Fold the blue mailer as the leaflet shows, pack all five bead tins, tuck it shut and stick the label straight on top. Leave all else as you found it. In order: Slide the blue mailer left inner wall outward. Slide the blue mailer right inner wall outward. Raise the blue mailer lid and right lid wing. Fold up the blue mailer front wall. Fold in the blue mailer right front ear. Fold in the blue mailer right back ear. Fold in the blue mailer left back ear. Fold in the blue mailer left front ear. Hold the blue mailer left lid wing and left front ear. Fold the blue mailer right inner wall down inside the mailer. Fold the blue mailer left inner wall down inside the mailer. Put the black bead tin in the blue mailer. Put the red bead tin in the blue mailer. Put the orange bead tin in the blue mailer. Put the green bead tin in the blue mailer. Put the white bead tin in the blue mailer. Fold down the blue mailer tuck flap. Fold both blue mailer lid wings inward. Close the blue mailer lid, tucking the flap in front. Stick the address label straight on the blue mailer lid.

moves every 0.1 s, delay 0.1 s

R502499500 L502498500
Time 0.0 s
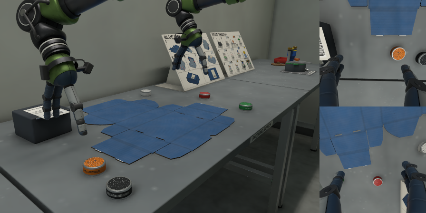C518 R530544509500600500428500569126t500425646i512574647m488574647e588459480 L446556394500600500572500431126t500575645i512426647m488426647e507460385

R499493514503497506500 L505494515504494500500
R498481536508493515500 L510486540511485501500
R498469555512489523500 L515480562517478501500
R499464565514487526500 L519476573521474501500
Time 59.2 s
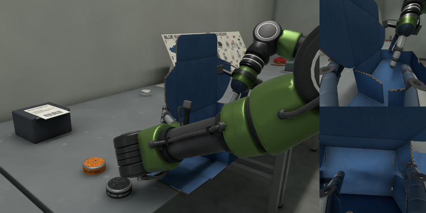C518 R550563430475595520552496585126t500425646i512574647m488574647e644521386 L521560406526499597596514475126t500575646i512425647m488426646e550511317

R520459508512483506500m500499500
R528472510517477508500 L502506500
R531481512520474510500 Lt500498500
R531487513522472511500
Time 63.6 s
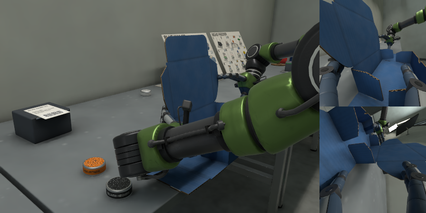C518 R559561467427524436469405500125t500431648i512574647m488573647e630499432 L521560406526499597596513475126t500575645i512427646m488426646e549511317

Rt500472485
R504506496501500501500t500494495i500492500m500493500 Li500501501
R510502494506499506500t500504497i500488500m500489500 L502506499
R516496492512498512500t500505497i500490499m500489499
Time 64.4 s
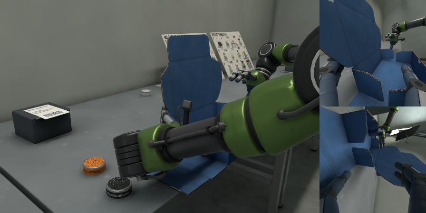C518 R566558464425522437486403482095t500443646i512555647m488555647e638509421 L521560406525499597596513475126t500575645i512426646m488426646e550511316

R549501481501497504500t500511500i500490500m500490500
R556508476497497500500t500511500i500492500m500492500
R559515473495497497500t500502500i500498500m500498500
R557522472495498495500t500507500i500494500m500494500 Li500502502
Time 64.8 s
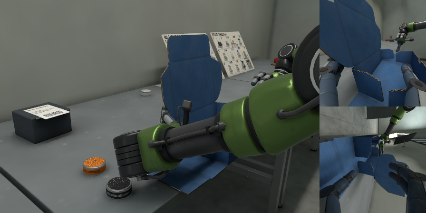C518 R583559458426520435491402480070t500456646i512543647m488543647e647516411 L521560406525499597596513475126t500575645i512426646m488426646e550511317

R553529473496498494500t500499500i500499500m500501500
R540535479497499494500t500499500m500501500 Li500503502
R519539491500499494500i500502500
R498535505502500494500 Li500504501
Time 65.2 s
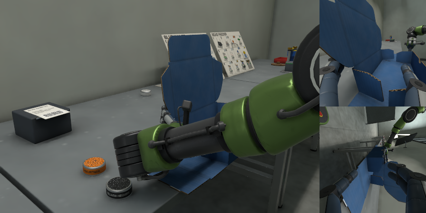C518 R600569450428522434485402484068t500456646i512542647m488542647e653519402 L521560406525499597596513475126t500575645i512425647m488426646e550511317

R480522517503500495500 Li500504501
R476509519503500497500 Li500504501
R482502513
R492500506 Lt500501501
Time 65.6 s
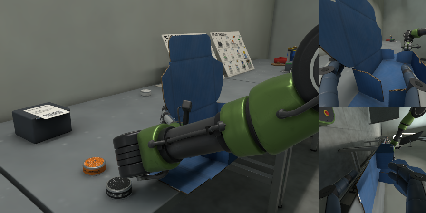C518 R594576454430527434481404482070t500456646i512543647m488543647e650517408 L521560406525499597596513475126t500575645i512427647m488426646e550511317

hold
Lt500499501i500502501
Li500501500
Lt500497501
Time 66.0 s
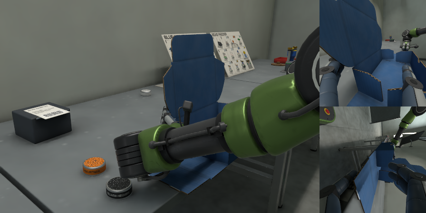C518 R593576455430527434480404481070t500456646i512543647m488543647e649516410 L521560406526499597596513475126t500577646i512427647m488426646e550511316

hold
Lt500498500
R499500499 Li500500501
Lt500499499
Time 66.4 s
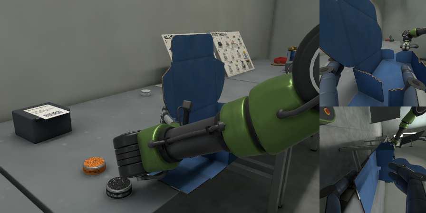C518 R593576455430527434480404481070t500456646i512543647m488543647e649516410 L521560406526499597596513475126t500574646i512427647m488426646e550511317

Li500500501
Li500501500
Lt500502499i500502500
R500498499
R502483495499501501500 Lt500503499
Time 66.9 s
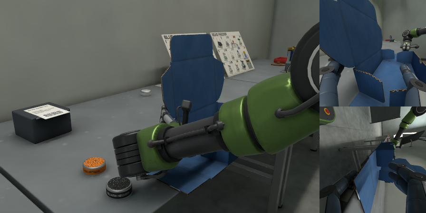C518 R593576455430527434480404481070t500456646i512543647m488543647e649516410 L521560407525499597596513475126t500572646i512426647m488426646e549511317

R503464490497502503500 Lt500503499
R497449490495501505500 Lt500503499
R488444492493498507500
R477445493492496508500 Lt500502499
